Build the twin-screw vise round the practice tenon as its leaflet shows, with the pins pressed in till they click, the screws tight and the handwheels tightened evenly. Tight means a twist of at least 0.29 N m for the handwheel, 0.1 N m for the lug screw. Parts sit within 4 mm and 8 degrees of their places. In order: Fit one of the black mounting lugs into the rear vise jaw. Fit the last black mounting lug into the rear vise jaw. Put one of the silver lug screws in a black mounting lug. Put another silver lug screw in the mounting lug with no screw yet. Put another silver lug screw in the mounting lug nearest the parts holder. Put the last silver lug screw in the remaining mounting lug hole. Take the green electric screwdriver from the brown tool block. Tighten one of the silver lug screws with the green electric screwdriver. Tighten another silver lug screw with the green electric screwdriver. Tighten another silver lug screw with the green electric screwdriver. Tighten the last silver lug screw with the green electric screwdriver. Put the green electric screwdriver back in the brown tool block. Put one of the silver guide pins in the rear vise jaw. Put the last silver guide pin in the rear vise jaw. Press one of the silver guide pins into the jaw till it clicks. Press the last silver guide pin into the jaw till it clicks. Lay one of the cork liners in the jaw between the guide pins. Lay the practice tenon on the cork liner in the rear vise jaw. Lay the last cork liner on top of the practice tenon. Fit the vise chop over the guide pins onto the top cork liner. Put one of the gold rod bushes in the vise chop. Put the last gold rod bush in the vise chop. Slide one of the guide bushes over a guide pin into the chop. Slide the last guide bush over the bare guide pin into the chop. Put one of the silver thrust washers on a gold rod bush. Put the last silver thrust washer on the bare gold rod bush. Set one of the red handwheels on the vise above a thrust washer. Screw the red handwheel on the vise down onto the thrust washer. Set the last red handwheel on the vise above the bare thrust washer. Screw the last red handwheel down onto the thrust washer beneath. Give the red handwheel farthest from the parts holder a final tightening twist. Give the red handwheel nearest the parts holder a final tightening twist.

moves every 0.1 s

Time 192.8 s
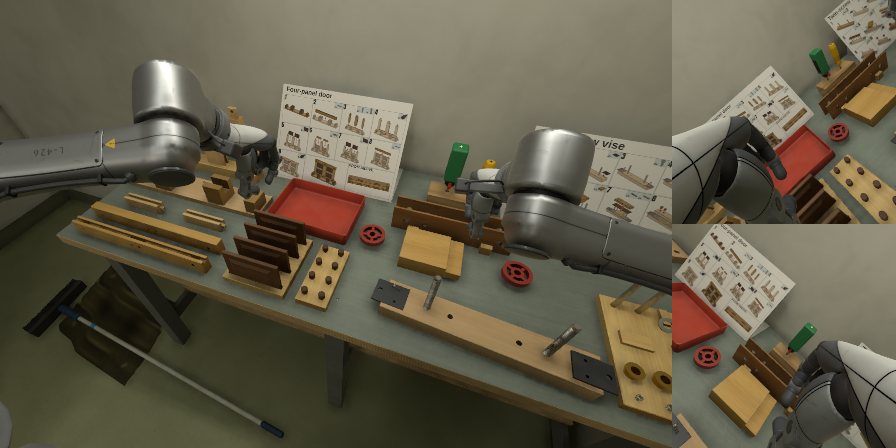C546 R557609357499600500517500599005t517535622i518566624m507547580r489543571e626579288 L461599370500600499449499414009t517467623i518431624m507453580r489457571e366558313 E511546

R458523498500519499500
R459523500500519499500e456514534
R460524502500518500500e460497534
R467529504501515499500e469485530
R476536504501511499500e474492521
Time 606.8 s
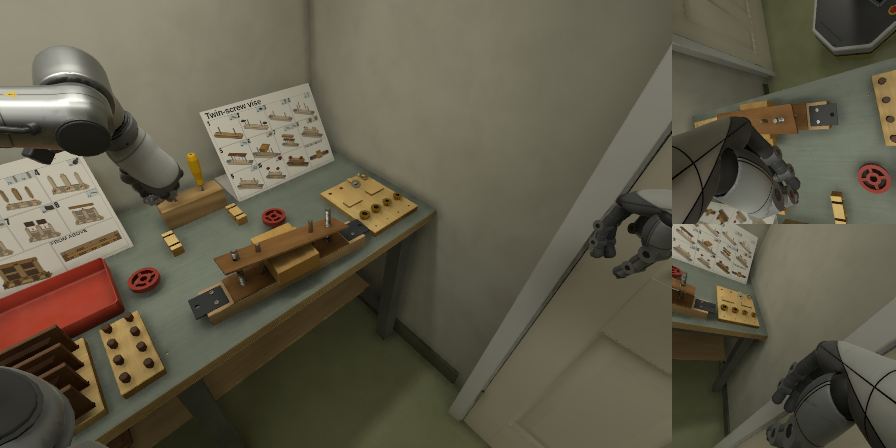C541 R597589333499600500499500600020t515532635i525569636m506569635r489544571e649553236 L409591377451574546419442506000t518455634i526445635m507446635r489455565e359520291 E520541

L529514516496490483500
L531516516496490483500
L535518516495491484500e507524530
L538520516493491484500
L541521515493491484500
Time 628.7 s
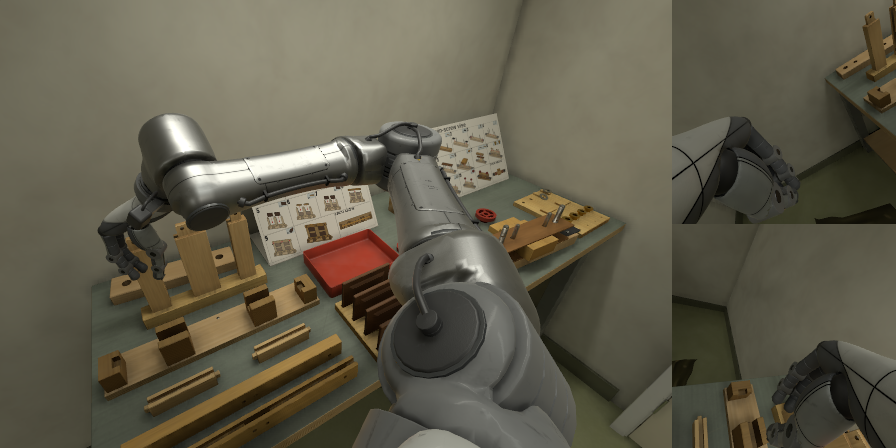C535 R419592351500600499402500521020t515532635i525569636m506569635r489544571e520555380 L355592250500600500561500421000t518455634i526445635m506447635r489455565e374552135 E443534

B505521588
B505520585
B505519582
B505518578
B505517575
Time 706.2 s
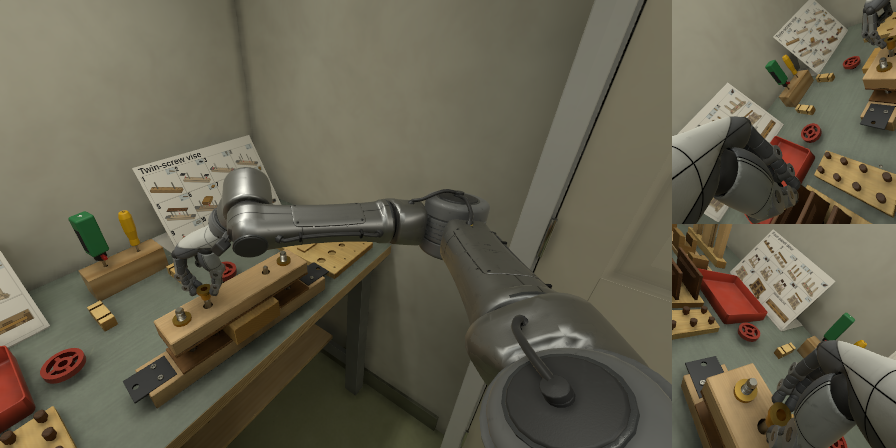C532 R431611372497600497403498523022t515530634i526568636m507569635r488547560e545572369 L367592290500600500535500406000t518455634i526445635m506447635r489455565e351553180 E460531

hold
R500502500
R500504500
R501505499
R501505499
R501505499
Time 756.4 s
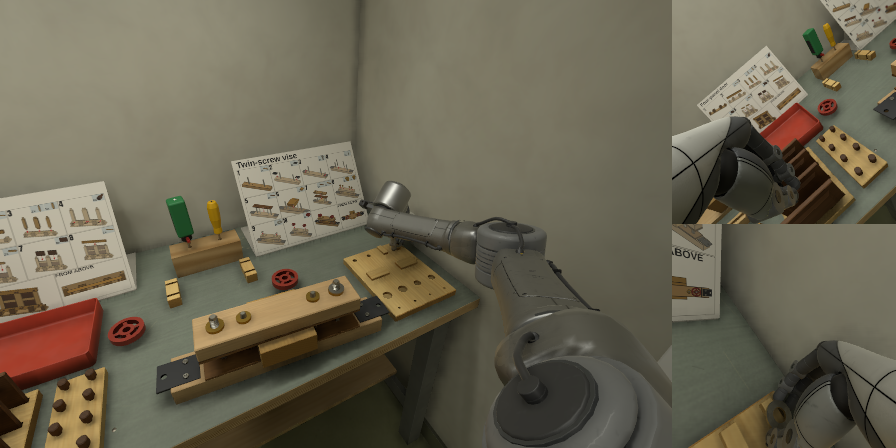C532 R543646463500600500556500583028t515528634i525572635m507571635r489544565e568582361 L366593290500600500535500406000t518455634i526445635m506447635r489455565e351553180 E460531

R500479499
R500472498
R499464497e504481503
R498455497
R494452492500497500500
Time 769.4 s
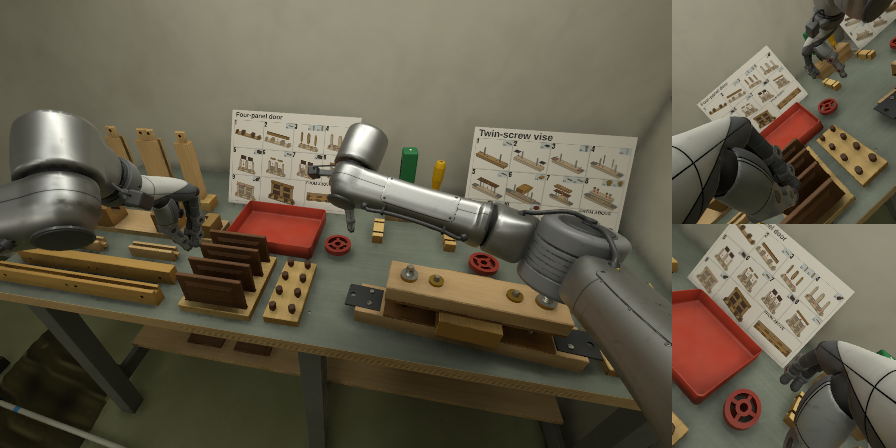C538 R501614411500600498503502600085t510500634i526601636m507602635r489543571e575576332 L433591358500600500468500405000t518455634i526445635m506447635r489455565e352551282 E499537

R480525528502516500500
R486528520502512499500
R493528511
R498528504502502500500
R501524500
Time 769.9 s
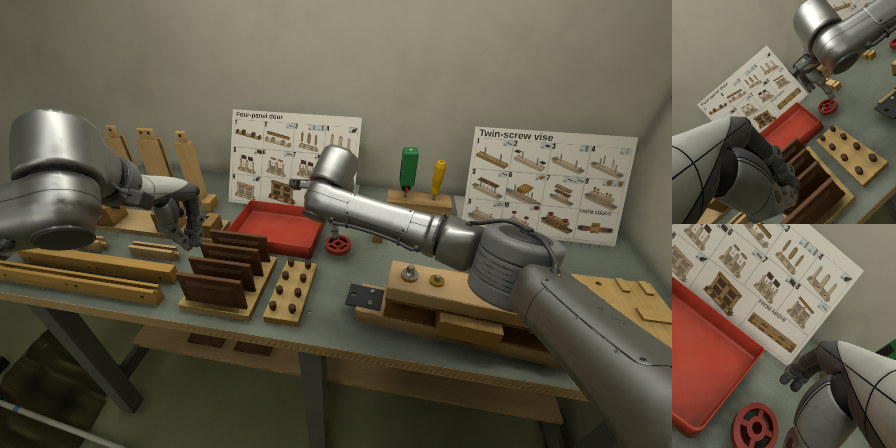C538 R496628419500600499517501599085t510500634i526601636m507602635r489543571e558581333 L433591358500600500468500405000t518455634i526445635m506447635r489455565e353551282 E499537

R501518499
R501509499
R501503499
hold
hold
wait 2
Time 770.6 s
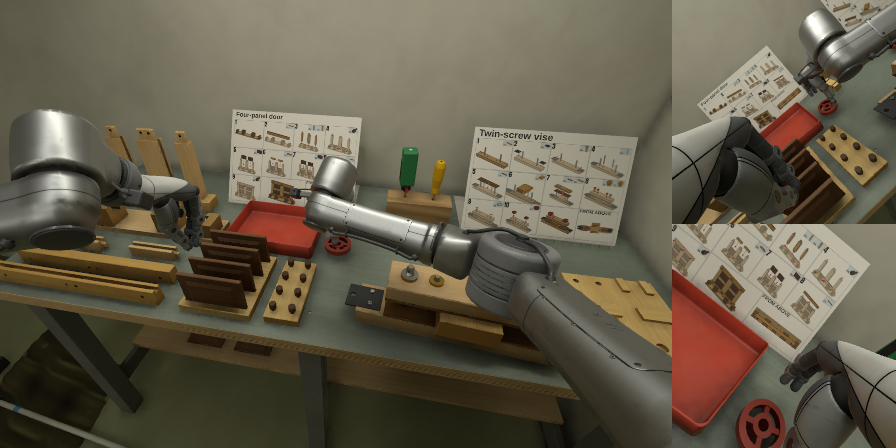C538 R496632419500600500516500599085t510500634i526601636m507602635r489543571e557584332 L433591358500600500468500405000t518455634i526445635m506447635r489455565e352551282 E499537

hold
R502498499
hold
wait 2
R502506500
R503514501
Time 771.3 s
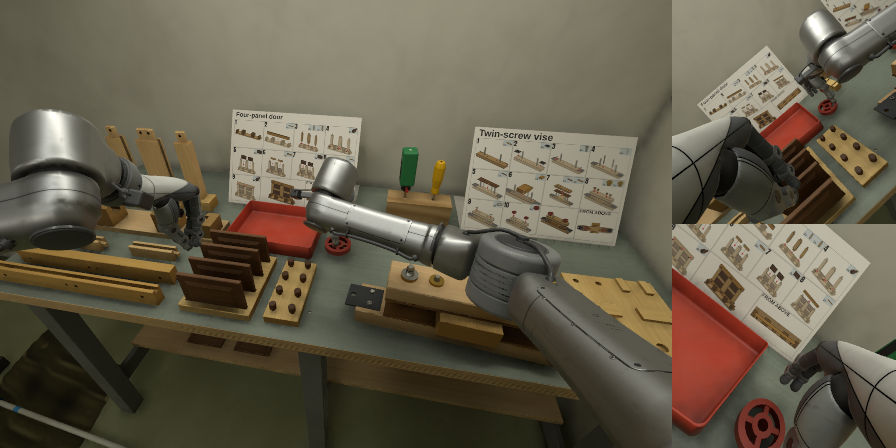C538 R496633420500600500517500599085t510500634i526601636m507602635r489543571e557584332 L433591359500600500468500405000t518455634i526445635m506447635r489455565e352551282 E499537

R503520502e493506498
R502521501e493506498
R502520500
R502519499
R501515499
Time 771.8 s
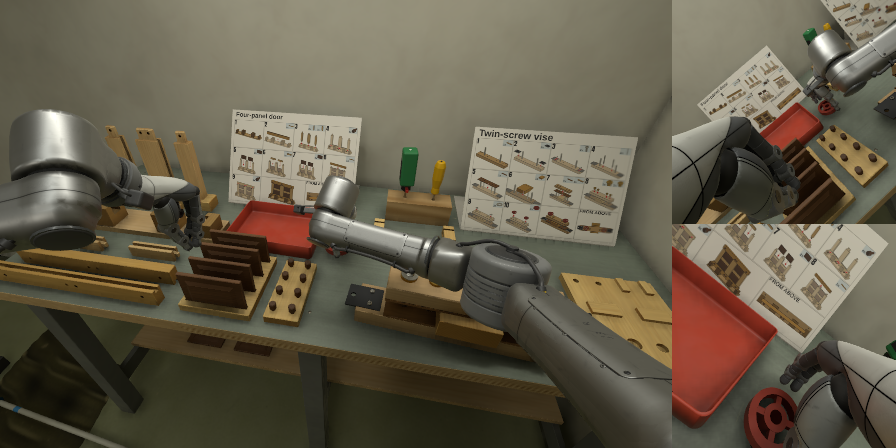C538 R497643420500600500516500599085t510500634i526601636m507602635r489543571e556588330 L433591358500600500468500405000t518455634i526445635m506447635r489455565e352551282 E499537

R501512499
R501507499
hold
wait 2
Rt500501500i500498500m500497500
Rt501503500i500496500m500495500
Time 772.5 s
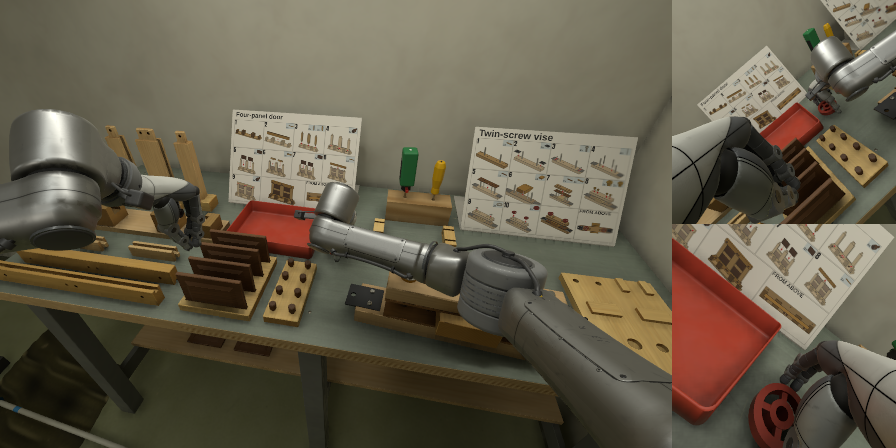C538 R497647421500600500516500599084t510500634i526601636m507601635r489543571e555590330 L433591358500600500468500405000t518455634i526445635m506447635r489455565e352551282 E499537

hold
Rt500503500i500496500m500495500
Rt500503500i500496500m500495500
Ri500496500m500495500
Rt501503500i500496500m500495500
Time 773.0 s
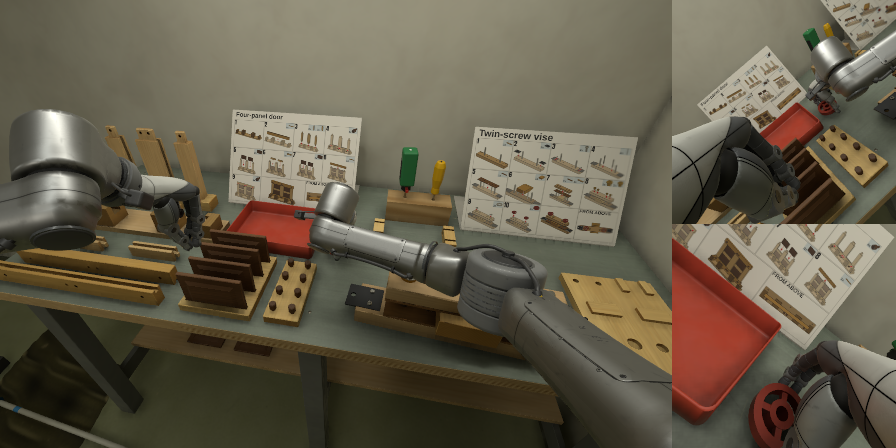C538 R497647421500600500516500599072t511505634i525594636m506593635r489543571e555590330 L433591358500600500468500405000t518455634i526445635m506447635r489455565e352551282 E499537

Rt500503500i500496500m500495500
Rt501503500i500496500m501500500
Rt501503500i500496500m500501500
Rt500499500i500500499m500499500
Rt500508500i500496500m500494499r500500499
Rt501516499i499492499m500490498r500500497
Rt501522498i499489500m500488498
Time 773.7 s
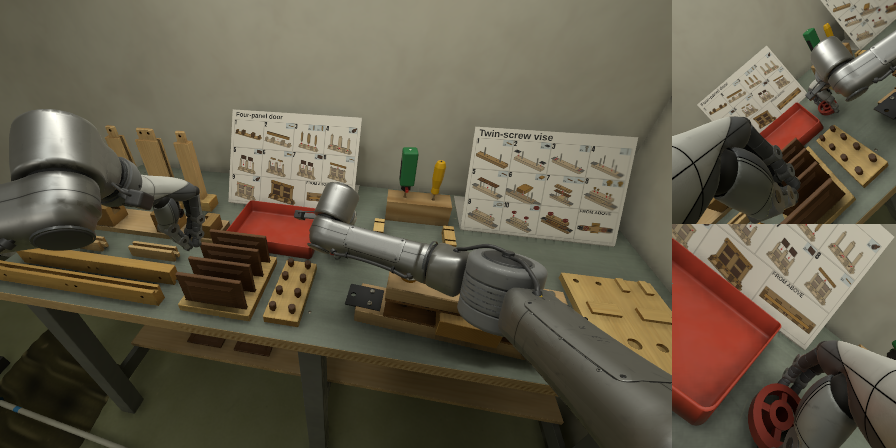C538 R497647421500600500516500599065t512509634i526590635m507590635r489543569e555590330 L433591358500600500468500405000t518455634i526445635m506447635r489455565e352551282 E499537

Rt501520498r500500497
Rt501522498i499488499m500487498r500500497
Rt501522498r500500497
Rt501522498r500500497
Rt501522498r500501497
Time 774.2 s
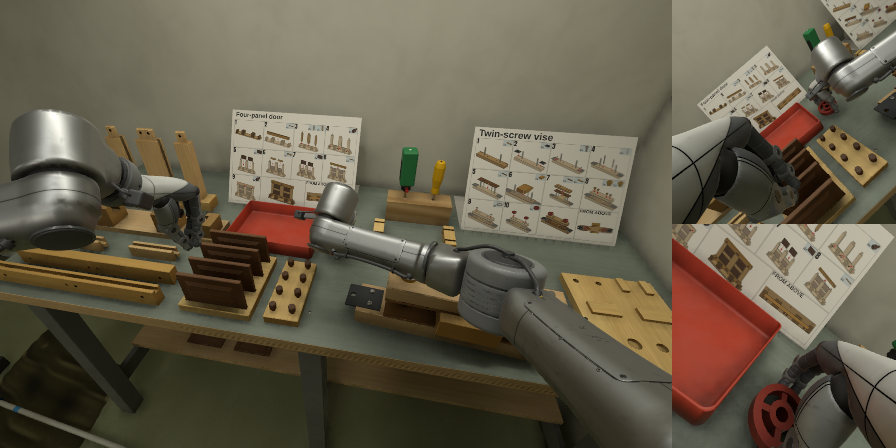C538 R497647421500600500516500599064t512509634i526590635m507590635r489544565e555590330 L433591358500600500468500405000t518455634i526445635m506447635r489455565e352551282 E499537

R501495498t501522498r500501497
R501488498t501522498r500501497
R501478499t501522498r500501498
R501469499t501523498
R501459499t501523498r500502499
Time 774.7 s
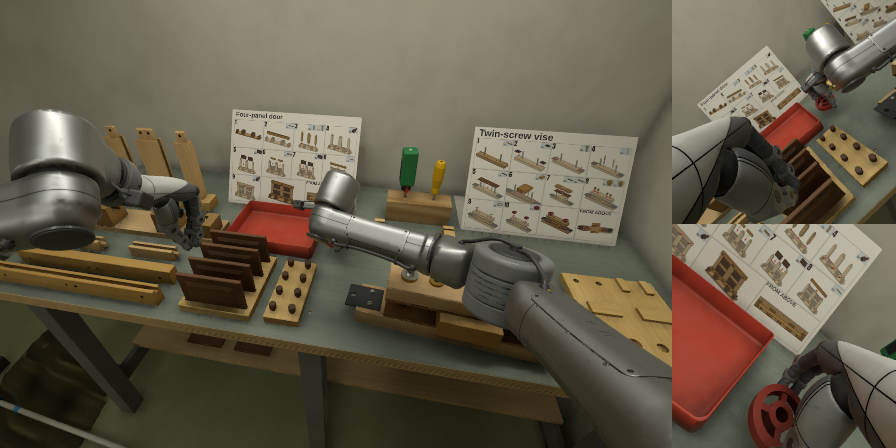C538 R497640420500600500516500599064t512509634i526589635m507589635r489545561e556587331 L433591358500600500468500405000t518455634i526445635m506447635r489455565e352551282 E499537

R501450499t501523498e504475508
R502446497t501523498e506473508
R505448493500498500500t501523498e511475507
R507458489500493500500t501523498
R508471489500486500500t501523498
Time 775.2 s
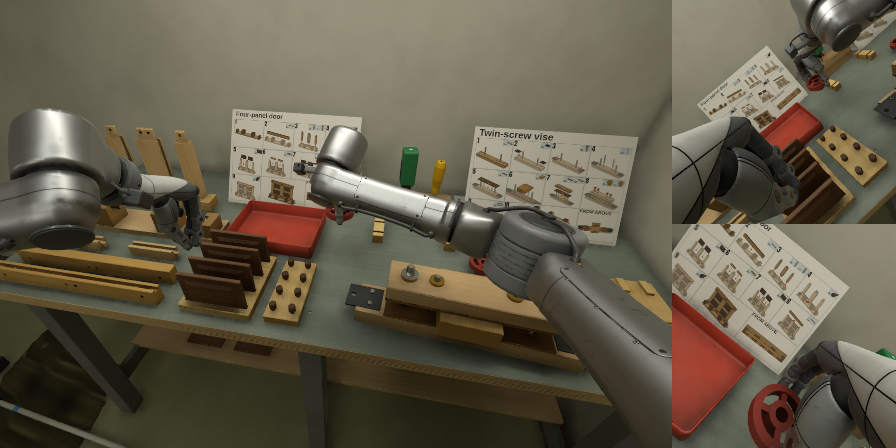C538 R499615418500600501510499599064t512509634i526589635m507589635r489547560e563576334 L433591358500600500468500405000t518455634i526445635m506447635r489455565e353551282 E499537

R509483488499482500500t501523498
R510487487499480500500t501523498
R510488486500480500500t501523497
R510488485500479500500t501523497
R511489484499479500500t501523498
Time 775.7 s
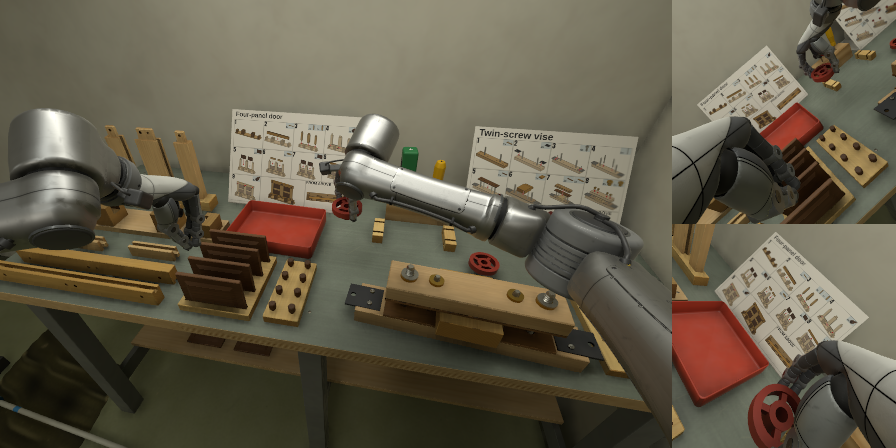C538 R503609411500600501475499597064t512509634i526589635m507589635r489547560e577574332 L433591358500600500468500405000t518455634i526445635m506447635r489455565e352551282 E499537

R512490483499480500500t501523498e526492494
R511490483499480501500t501523498
R511489484500480501500t501523498
R511489484500480501500t501523498
R511489484500480500500t501523498
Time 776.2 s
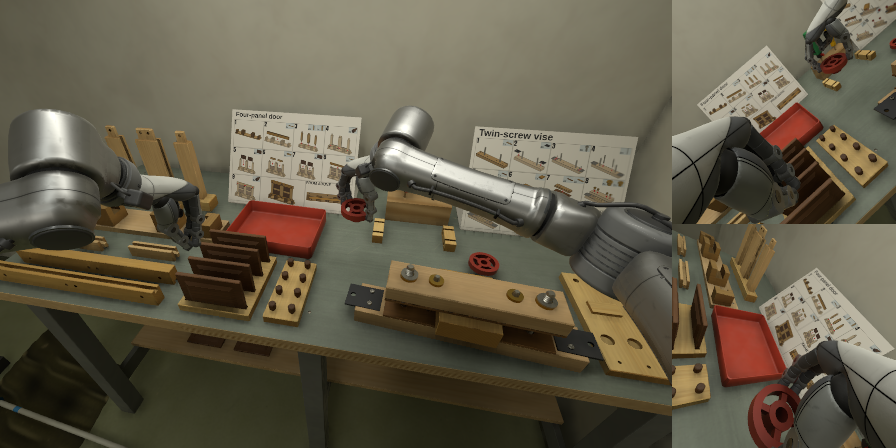C538 R507605404500600501446499584064t512509634i526589635m507589635r489547560e590571328 L433591358500600500468500405000t518455634i526445635m506447635r489455565e352551282 E499537

R511489484499480500500t501523498
R511489484499480500500t501523498
R511490484499479500500t501523498
R511490484500480501500t501523498
R511489484500480501500t501523498
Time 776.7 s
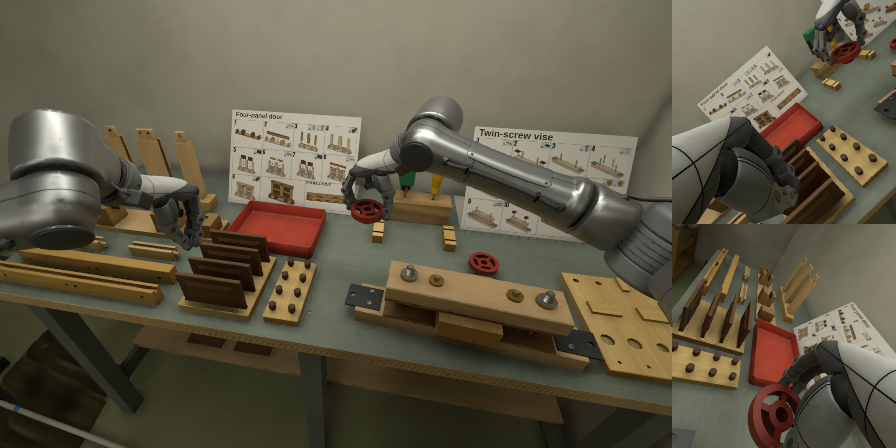C538 R513601396500600501418499558064t512509634i526589635m507589635r489547560e598567325 L433591358500600500468500405000t518455634i526445635m506447635r489455565e352551282 E499537

R510489484499480500500t501523498
R510489484499480500500t501523498
R510490484499480500500t501523498
R511491484499480500500t501523498
R511493484499480500500t501523498
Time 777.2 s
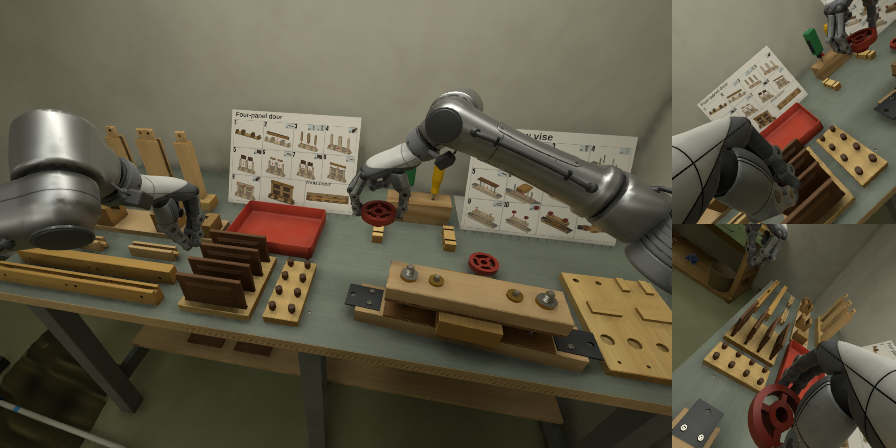C538 R518597388500600500403500526064t512509634i526589635m507589635r489547560e603564323 L433591358500600500468500405000t518455634i526445635m506447635r489455565e352551282 E499537

R510494484500479500500t501523498
R510496484500479500500t501523498
R511498484499480500500t501523498
R511499484499480500500t501523498
R510499484499480500500t501523498e498499501
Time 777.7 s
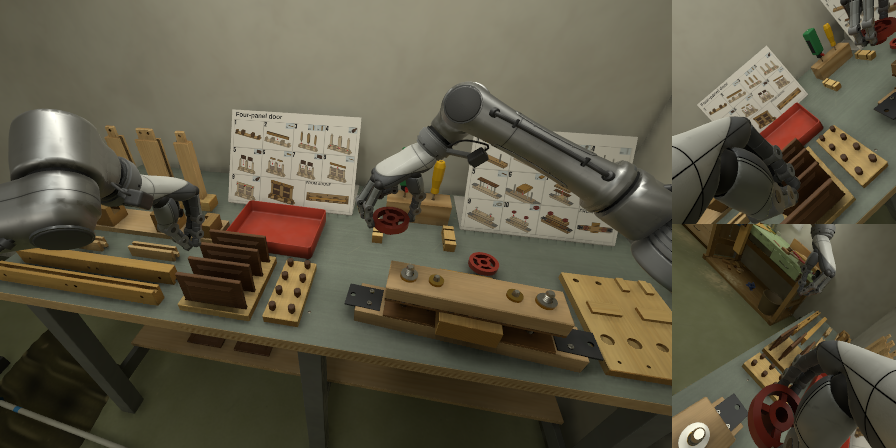C538 R523596381500600501401500490064t512509634i526589635m507589635r489547560e604564323 L433591358500600500468500405000t518455634i526445635m506447635r489455565e352551282 E499537

R510499484499480500500t501523498e497497502
R510498484499480500500t501523498
R510498484499480500500t501523498
R510499484499480500500t501523498
R510499484500480500500t501523498
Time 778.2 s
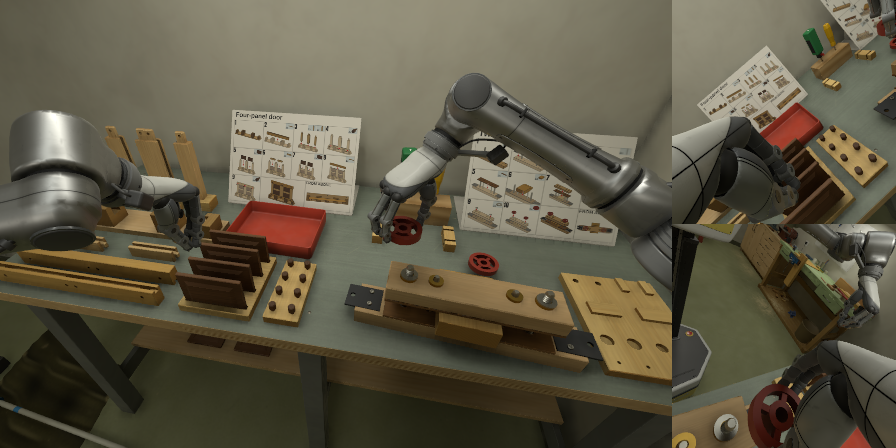C538 R527596374499600500409500459064t512509634i526589635m507589635r489547560e604564323 L433591358500600500468500405000t518455634i526445635m506447635r489455565e352551282 E499537

R510499485500481499500t501523498
R509499486499482499500t501523498
R508499487499484500500t501523498
R506499489499487500500t501523498
R505502492500490499500t501523498
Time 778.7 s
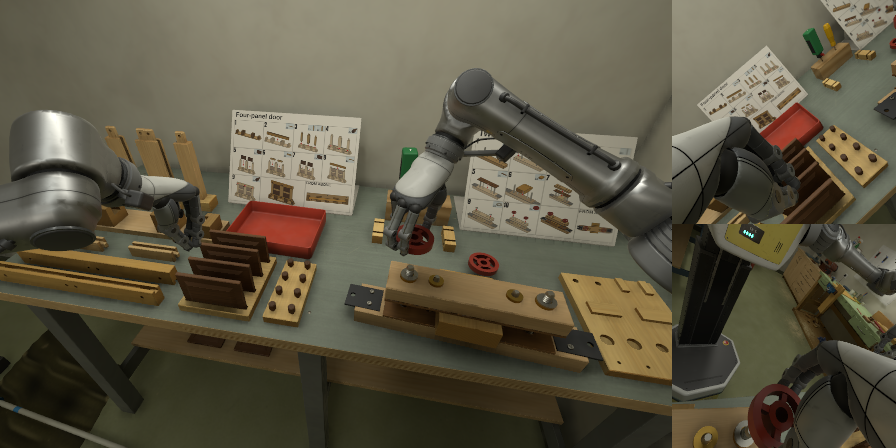C538 R532596367500600500426500433064t512509634i526589635m507589635r489547560e603564323 L433591358500600500468500405000t518455634i526445635m506447635r489455565e352551282 E499537

R503504495500494499500t501523498
R502505496500497500500t501523498
Rt501523498
Rt501523498
Rt501523498
Rt501523498
Rt501523498
Rt501523498
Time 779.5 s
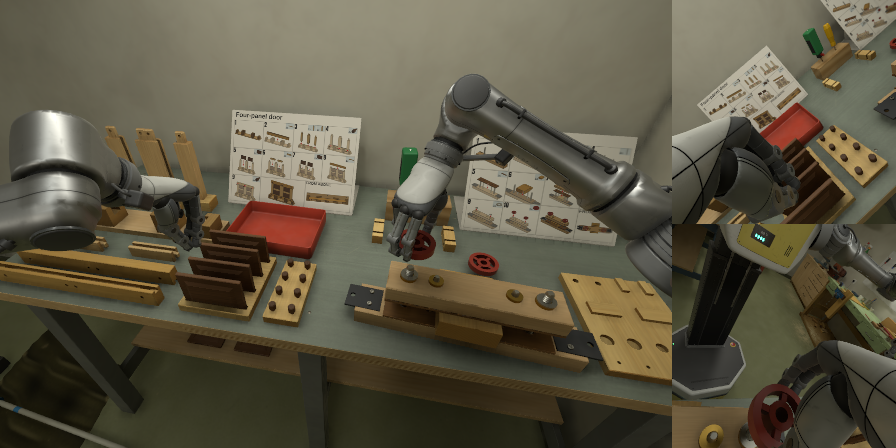C538 R532598366500600500428500430064t512509634i526589635m507589635r489547560e603565323 L433591358500600500468500405000t518455634i526445635m506447635r489455565e352551282 E499537

Rt501523498
R500499499t501523498
Rt501523498
R500498498t501523498
Rt501523498
R500499498t501523498
R500503499t501523498
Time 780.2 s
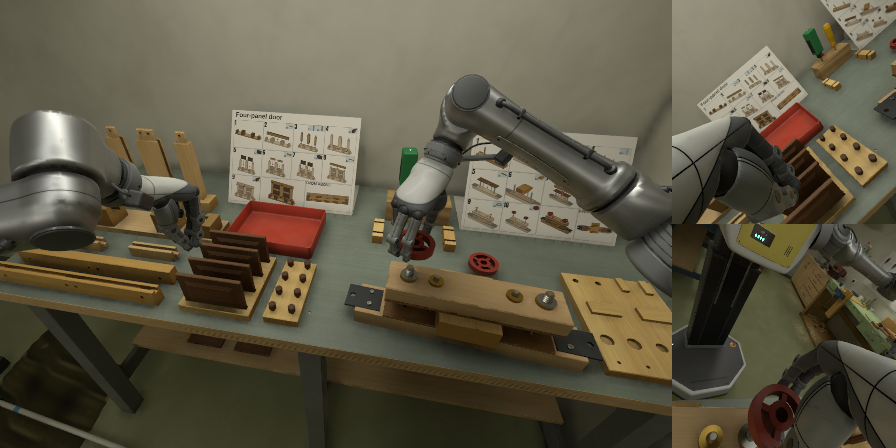C538 R532598366500600500428500430064t512509634i526589635m507589635r489547560e603566323 L433591358500600500468500405000t518455634i526445635m506447635r489455565e352551282 E499537

R500508499t501523498
R501511499499500500500t501523498
R501513498t501523498
R501511498t501523498
R500508498t501523498
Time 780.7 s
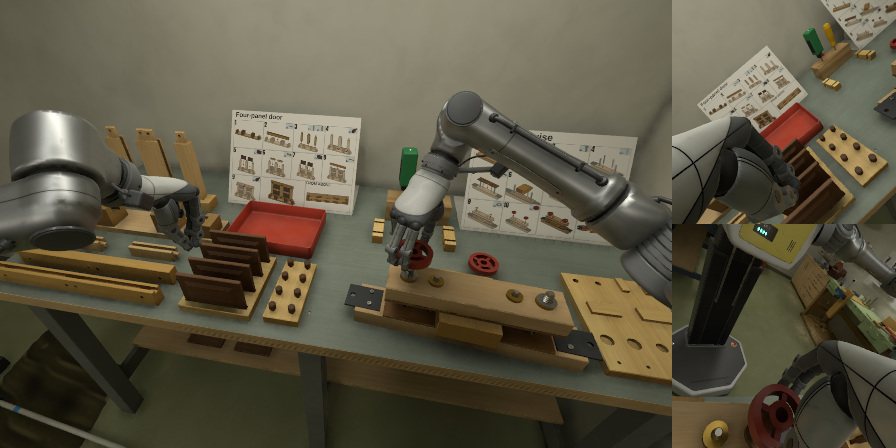C538 R532605366500600499429499430064t512509634i526589635m507589635r489547560e603569322 L433591358500600500468500405000t518455634i526445635m506447635r489455565e352551282 E499537

R500503499t501523498
Rt501523498
Rt501523498
Rt501523498
Rt501523498
R501500499t501523498
R501502499t501523498e498498502
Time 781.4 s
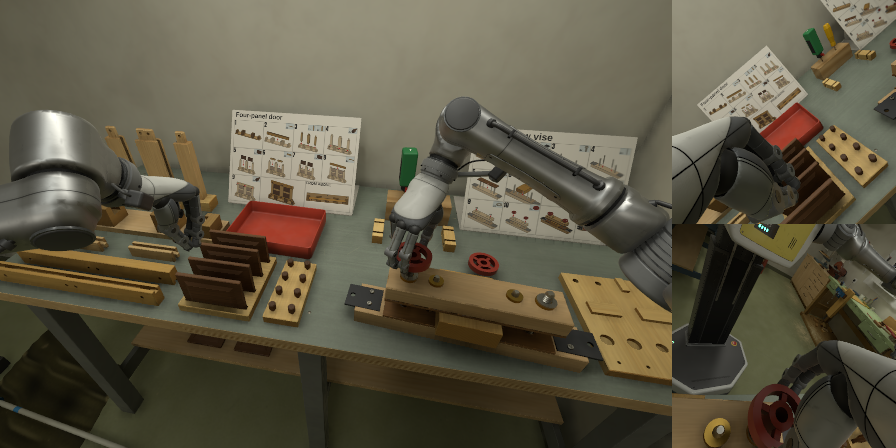C538 R532606366500600499429499430064t512509634i526589635m507589635r489547560e603570322 L433591359500600500468500405000t518455634i526445635m506447635r489455565e352551282 E499537

R501504499t501523498
R501503499t501523498
R501503498500499500500t501523498
R500503498t501524497m500489498
R500498498500500500500t501523497
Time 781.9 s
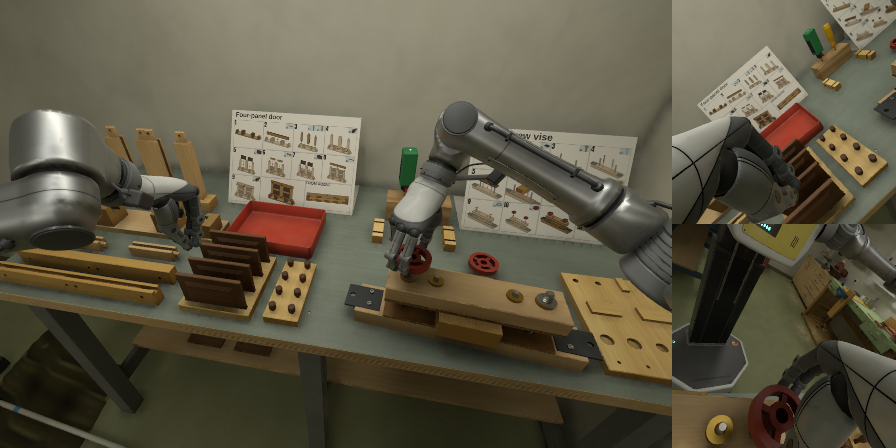C538 R532608366500600499429499430064t512508634i526588635m507588635r489547560e603570322 L433591359500600500468500405000t518455634i526445635m506447635r489455565e352551282 E499537

Rt501523498
Rt501524498i499491500
Rt501524498
Rt501524498
Rt501524498
R500499498501501500500t500518499i499492499m500492499
R501500499501512500500t500507500i500497500m500497500
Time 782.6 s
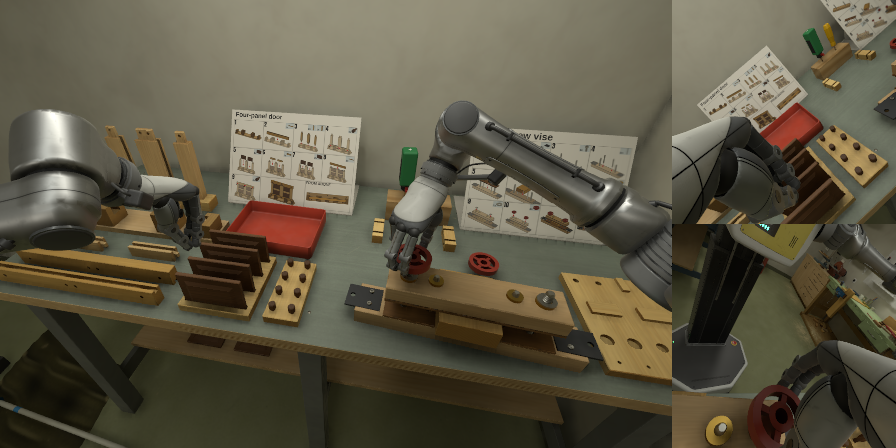C538 R532608366500600499428499431064t512507634i526588635m507588635r489547560e603570322 L433591358500600500468500405000t518455634i526445635m506447635r489455565e352551282 E499537

R502500500500527500500t500501500i499500500m500499500
R502501500500542500500t500501500i499500500m500499500
R502501499501553500500i500499500m500499500
R503501499501559500500t500505500i500498500r500497511
R503500499501560501500t501509500i499495500m500495499r500497509
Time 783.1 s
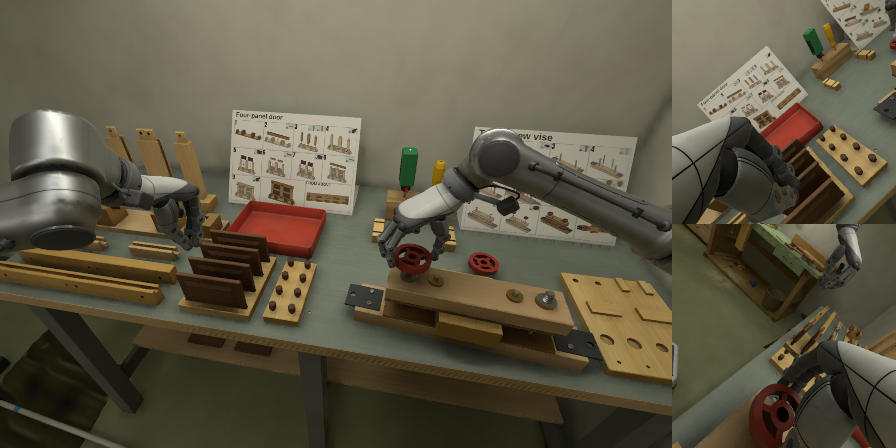C538 R532608367501600499400501507066t512508634i526591635m507591636r489544566e618571311 L433591359500600500468500405000t518455634i526445635m506447635r489455565e352551283 E499537

R502500499501560501500t501513500i499493500m499492499r500499504
R501501499502559501500t500511500i499492500r500500497
R501501498502559501500t500510500
R501500498501560501500t500510499r500500497
R501501499501560501500t500510499i499491499m500491498r500501497
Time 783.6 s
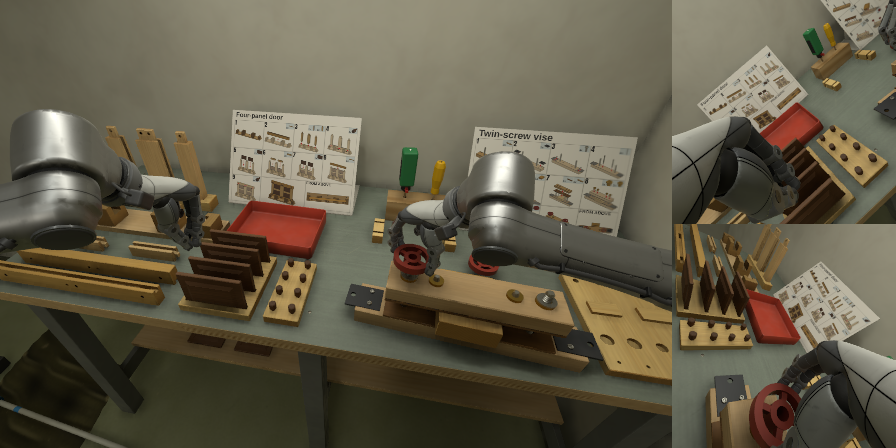C538 R532608367499600500456500590064t512510634i526591636m507591636r489544565e623576305 L433591359500600500468500405000t518455634i526445635m506447635r489455565e352551283 E499537

R501501499501559500500t500508500i499493500m500493499r500500498
R501500498501552499500t500503500i499498500m500497500r500500501
R501500498501540499500t500500501i500501500m500501500r500499502e467507524
R501500498501513499500i500501500e492490510
R501499498500486498500t500499500i500501500m500501500
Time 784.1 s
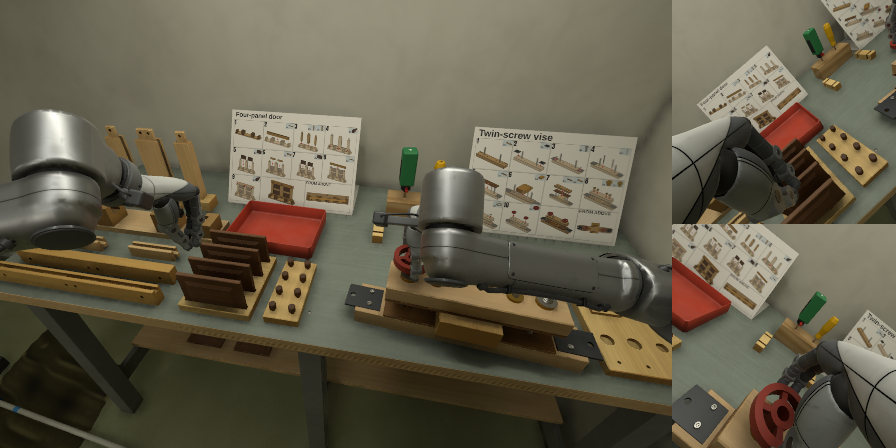C538 R532608367500600501514499599067t512508635i527592636m507592636r489544565e611581314 L433591359500600500468500405000t518455634i526445635m506447635r489455565e353551282 E499537

R502499498500463499500i500501500m500501500
R502500499500451500500t500498499i500503500m500503500
R502499499500445500500t500498500i500503500m500503500
R501498499500444501500m500503500e524481481
R501498500500444501500t500499500r500500502
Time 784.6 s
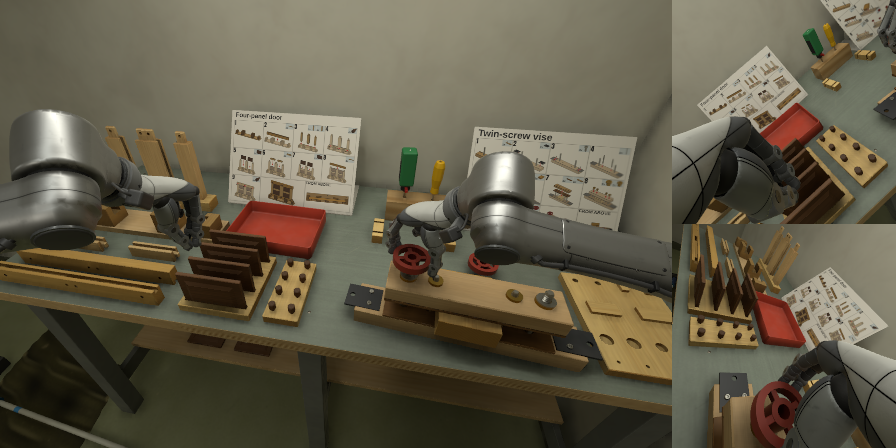C538 R532609367501600500441501580073t511506634i527595636m507596636r489544565e624572305 L433591359500600500468500405000t518455634i526445635m506447635r489455565e352551283 E499537

R501499500500445501500m500501500r500500504
R500497500500445501500i499500500m500499500r500500505e492486512
R500497500499445502500
R499498500499444501500r500500502
R499498500499444501500r500500501
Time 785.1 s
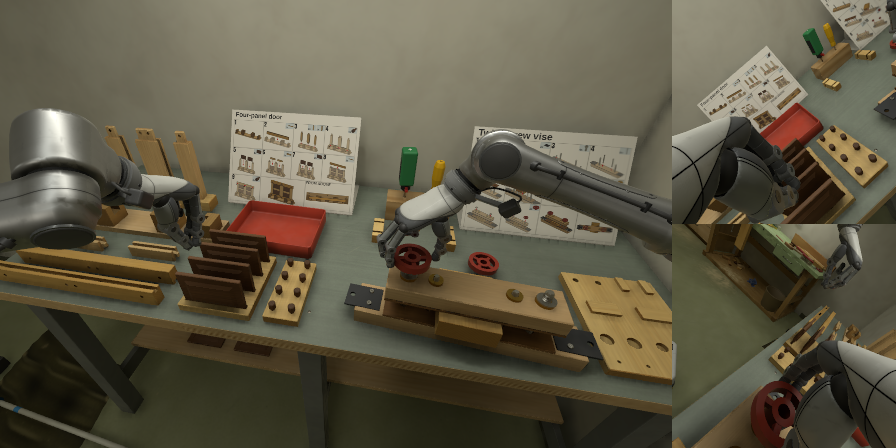C538 R533609367500600501401500487073t511506634i526596636m507596636r489544571e620566310 L433591359500600500468500405000t518455634i526445635m506447635r489455565e352551283 E499537

R498498499499444500500
R499498498499445500500t500502500m500499500e455495534
R499498498499452499500t501505500i500496500m500495500
R499498499499463499500t501505500
R499499499499489499500m500496499
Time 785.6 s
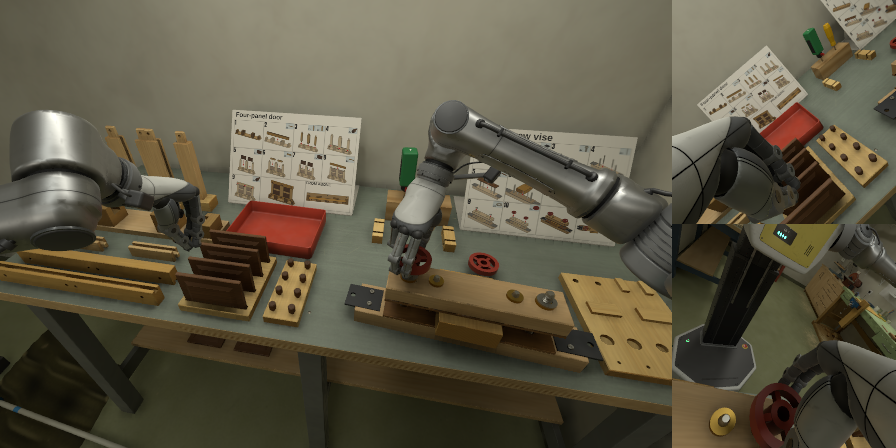C538 R533609367500600500437500422067t512509634i526593636m507592636r489544571e602566324 L433591359500600500468500405000t518455634i526445635m506447635r489455565e352551282 E499537

R500499499500515500500i500501500m500499499e509499495
R501499498500537500500t500508500i500499500m500498499r500500499
R502499498500549500500t501512500i499496500m500496500r500500497
R502499498501554501500t501512500m500495500
R501499498501555501500t501513500i500495500m500494500r500500497e539495468
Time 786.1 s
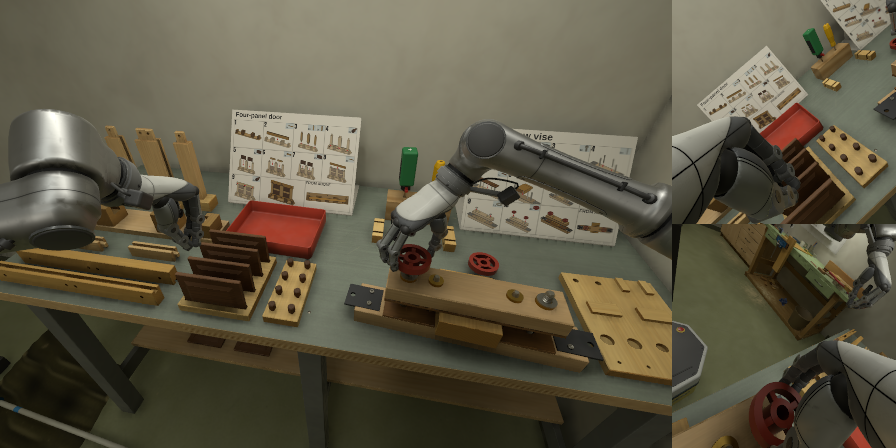C538 R532609367501600500404501472064t512511634i525592636m507592635r489544568e615565315 L433591358500600500468500405000t518455634i526445635m506447635r489455565e352551282 E499537

R500499498501555501500t500512499m500493499r500500497
R500500498501555502500t500511499i500494500r500500497
R500500498502555502500t500511499r500500497
R500499497502555501500t500511499r500501497
R499499498501555501500t500511499r500501497
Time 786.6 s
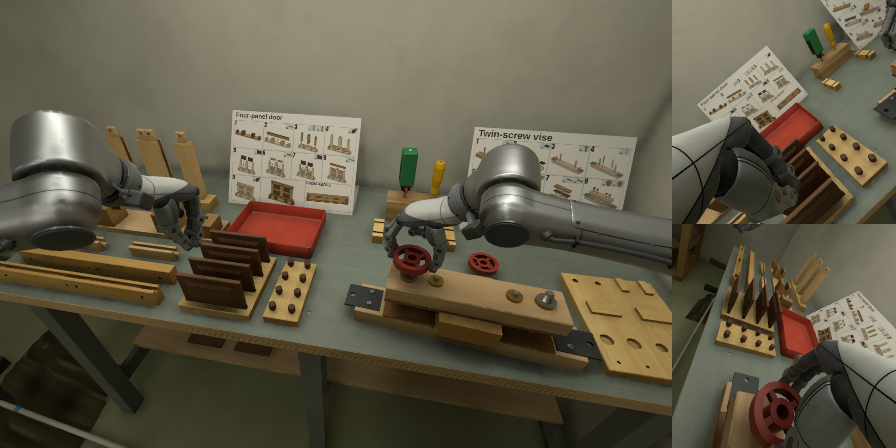C538 R533609367501600500429501570064t512512634i526592636m507592635r489544563e627564304 L433591359500600500468500405000t518455634i526445635m506447635r489455565e352551283 E499537

R499500498501556501500t500510499r500501497
R499499498502556500500t500510499r500501498
R499499499502554500500t500508500i499496500m500495500
R499499499501547500500t500503500i500498500m500498500r500500501
R500499499501537499500t500500501i500501500m500501500
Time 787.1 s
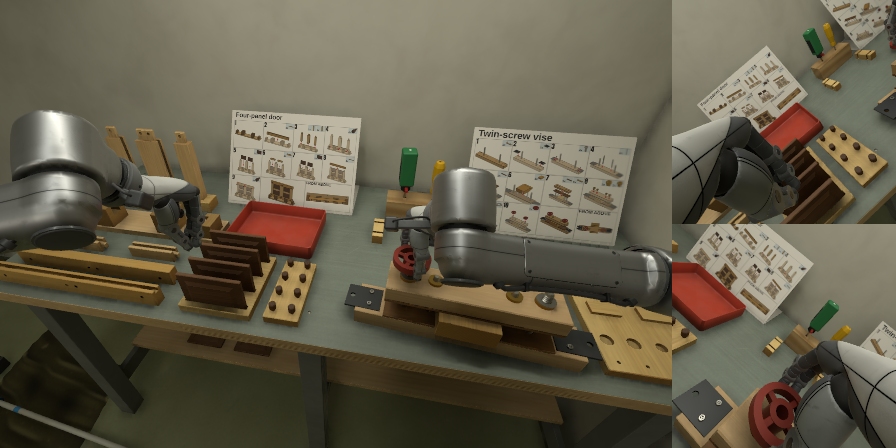C538 R533609367499600501511499599065t512511634i526592636m507592636r489545562e616575312 L433591359500600500468500405000t518455634i526445635m506447635r489455565e352551283 E499537

R500499499501512498500t500499500
R500499499500485499500i500501500m500501500
R501499499500463499500i500501500m500501500
R502499499500452500500t500498500i500503500m500503500
R502498499500458500500t499497500i500504500m500504500
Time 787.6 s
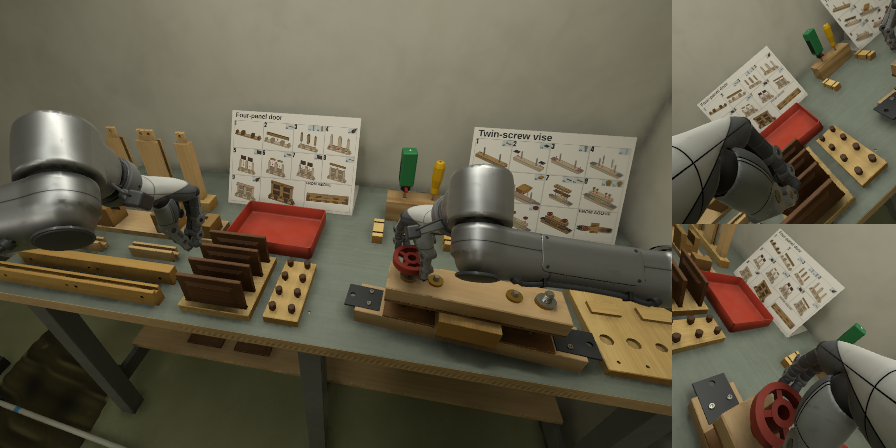C538 R532609367501600501469500595070t512508634i526595636m507595635r489545562e620573309 L433591359500600500468500405000t518455634i526445635m506447635r489455565e352551283 E499537

R501498499501471501500i500503500m500502500
R500498500501479501500t500498500i500501500r500499504e510489492
R500499499500482501500i500499500r500499506
R501499499500482501500r500499506
R501499499500480501500r500499505
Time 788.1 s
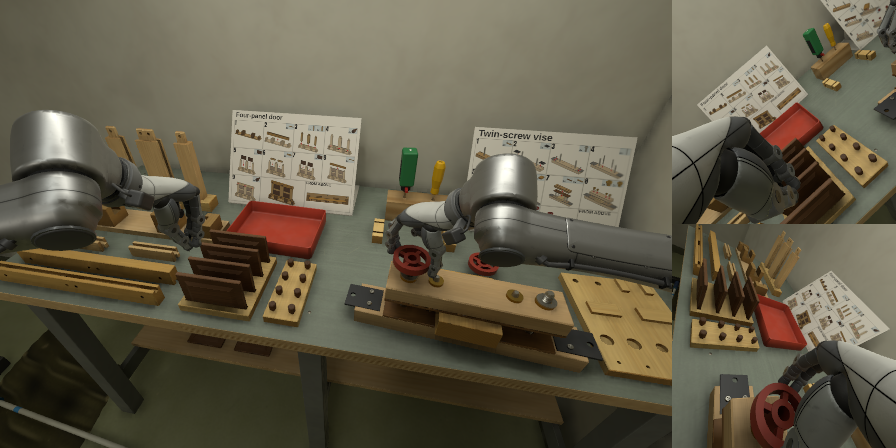C538 R532609367500600501436499577074t511506634i526596636m507596635r489544568e626567304 L433591359500600500468500405000t518455634i526445635m506447635r489455565e352551283 E499537

R501499500500469500500
R501499499499455499500r500500502
R501499500499448499500
R500498500499446501500
R499498499499445501500
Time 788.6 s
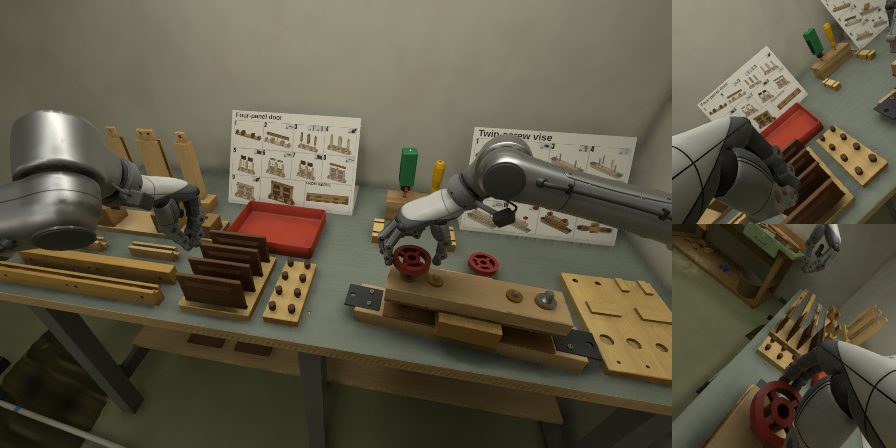C538 R533609367500600501400500507074t511506634i526596636m507596635r489543571e624561308 L433591359500600500468500405000t518455634i526445635m506447635r489455565e352551283 E499537

R499498498499444500500
R499498498499444500500
R499499499499445499500t500501500m500499500
R499499499499452499500t501504500i499497500m500495500
R499499498499462498500
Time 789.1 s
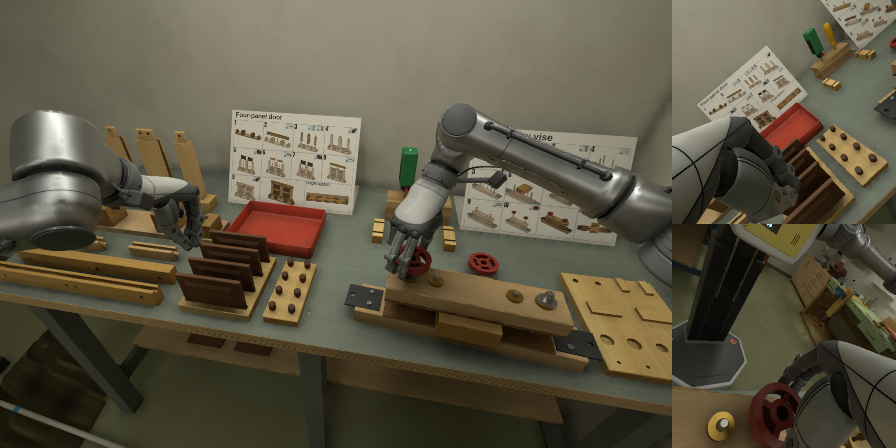C538 R532609367498600500433499426070t512508634i526594636m507593636r489543571e605564322 L433591359500600500468500405000t518455634i526445635m506447635r489455565e352551282 E499537

R500499498499477498500t501504500i500497500m500495500
Rt500499500i500497500
Rt500504500i500500499
Rt500509500i500498500m500497499r500500497
Rt501513500i500497500m500495499
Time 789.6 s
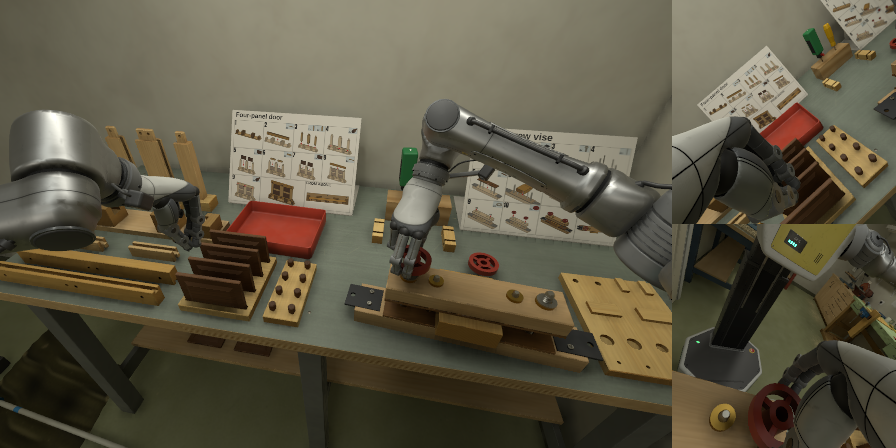C538 R532609367500600500444500417065t512509634i526592635m507591635r489544569e600564325 L433591359500600500468500405000t518455634i526445635m506447635r489455565e352551282 E499537

Rt500512499r500500497
R501499498500505500500t501513499i500496500m500493499r500500497
R502499498500517500500t500512499r500500497
R502499498500532500500t500512499r500500497e525501485
R502499498500545500500t500512499r500501497
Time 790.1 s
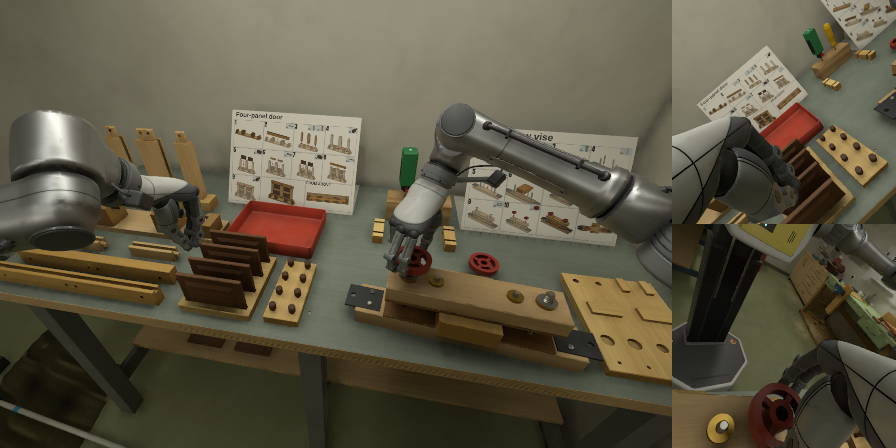C538 R532609367500600499427500432064t512510634i526591636m507591635r489544565e605564322 L433591358500600500468500405000t518455634i526445635m506447635r489455565e352551282 E499537

R502499498500553500500t500511500i499497500r500501497
R502499498501556501500t500510500m500494500r500501497e541495468
R502500498501556501500t500509500m500495500
R502500498501555501500t500510499m500494499r500501498
R502500498501555501500t500511499i500495500m500492499
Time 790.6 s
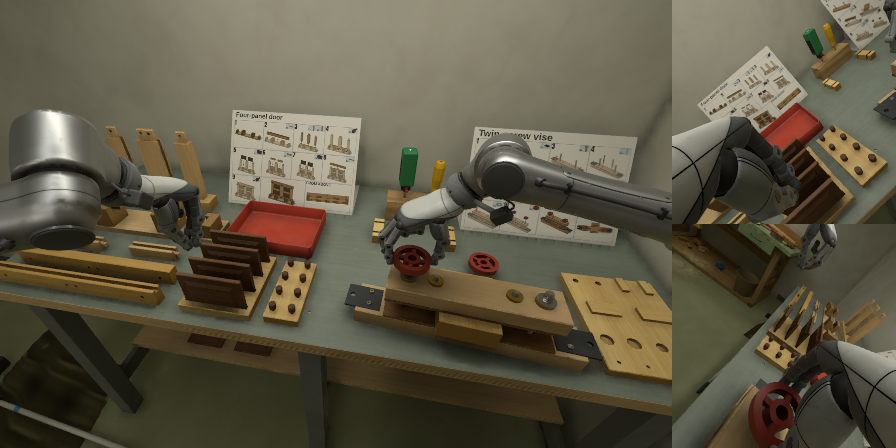C538 R533609367501600499404501529064t512511634i526592636m507592635r489545561e623560308 L433591359500600500468500405000t518455634i526445635m506447635r489455565e352551283 E499537

R501500498502555501500t500511499r499502499
R500500498502555501500t500510500
R500499498501556501500t499508500i499495500m500493500
R500499498501556500500t499508500m500494499
R500500498501556500500t499508499m500493499
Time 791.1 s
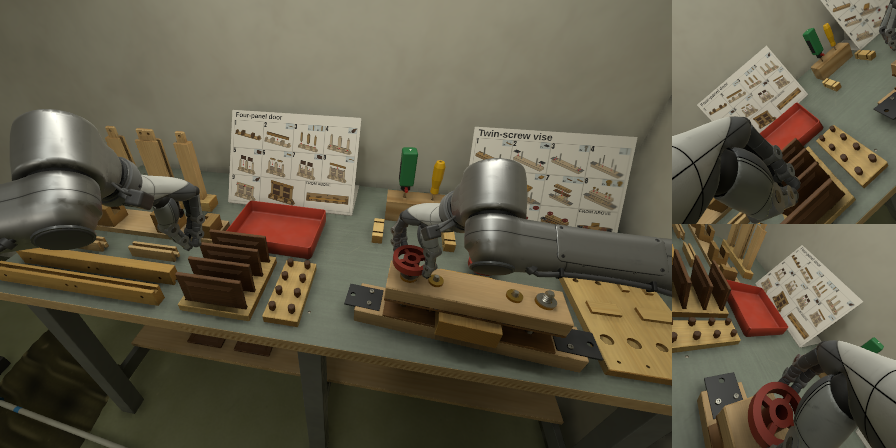C538 R533609367500600500469500595064t512511634i526592636m507592636r488547560e624567306 L433591359500600500468500405000t518455634i526445635m506447635r489455565e352551283 E499537

R500499499501552499500t500505500i499498500m500496500
R500499499501544499500t500501500i500499500m500499500
R500499499501525499500t500500501i500501500m500501500
R500499499501498499500t500499500
R501499499500473499500i500502500m500502500
